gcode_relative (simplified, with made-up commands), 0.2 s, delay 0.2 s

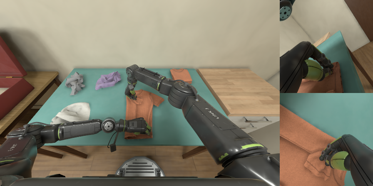R 535 33 834, -3 -51 -86, 2 86 -51, 0, tips 15 57 120, 25 49 123, 5 43 119, -10 41 63, -21 40 57. L 289 -44 824, 3 -58 -82, -5 82 -58, 0, tips 14 -37 125, 23 -47 125, 7 -50 127, -10 -43 56, -22 -42 51. Base. Head 0 48. Camera 102 2 1369, 67 0 -74, 0 -100 0

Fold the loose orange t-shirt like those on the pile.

T1 G91 G1 X-0.8 Y-3.0 Z6.0 A1.7 B-0.4 C-0.8 S0.2
T1 M100 (thumb) -0.2 -6.2 2.0
T1 M100 (index) 0.5 5.0 1.8
T1 M100 (middle) 1.0 4.6 1.0
